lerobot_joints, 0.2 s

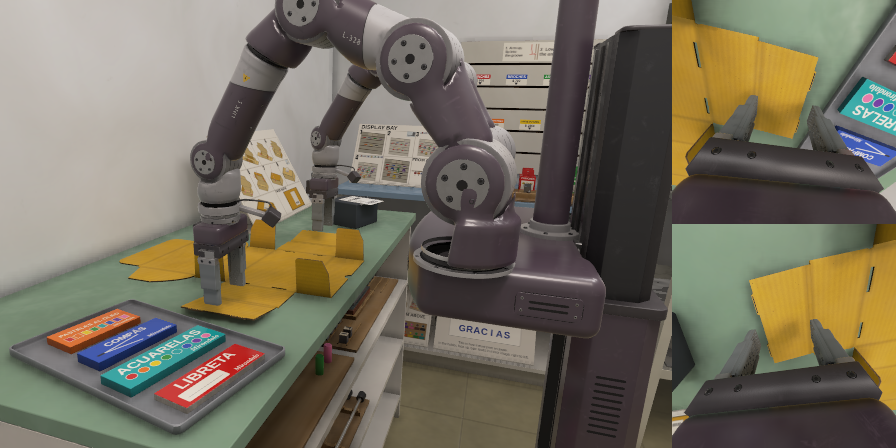R joints 25 33 22 86 4 39 -28, 454 -358 848, 0 5 -100, 0 100 5, 71. L joints -6 27 26 95 6 32 1, 455 134 848, 0 -6 -100, 0 100 -6, 71. Torso joints 648. Base. Camera 33 815 1161, 30 -92 -24, -95 -32 2
{"right_j1.pos": 24.7, "right_j2.pos": 33.3, "right_j3.pos": 22.4, "right_j4.pos": 86.4, "right_j5.pos": 4.5, "right_j6.pos": 39.1, "right_j7.pos": -28.3, "right_grip.pos": 75, "left_j1.pos": -6.0, "left_j2.pos": 27.0, "left_j3.pos": 25.8, "left_j4.pos": 94.7, "left_j5.pos": 6.0, "left_j6.pos": 32.1, "left_j7.pos": 1.0, "left_grip.pos": 75, "t1.pos": 648.0, "forward.pos": 0.0, "left.pos": 0.0, "turn_left.pos": 0.0}

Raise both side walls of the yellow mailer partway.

{"right_j1.pos": 25.2, "right_j2.pos": 34.1, "right_j3.pos": 22.7, "right_j4.pos": 86.0, "right_j5.pos": 4.4, "right_j6.pos": 38.3, "right_j7.pos": -28.9, "right_grip.pos": 75, "left_j1.pos": -5.4, "left_j2.pos": 27.5, "left_j3.pos": 26.2, "left_j4.pos": 94.6, "left_j5.pos": 6.1, "left_j6.pos": 31.2, "left_j7.pos": 0.4, "left_grip.pos": 75, "t1.pos": 648.2, "forward.pos": 0.1, "left.pos": 0.0, "turn_left.pos": 0.0}
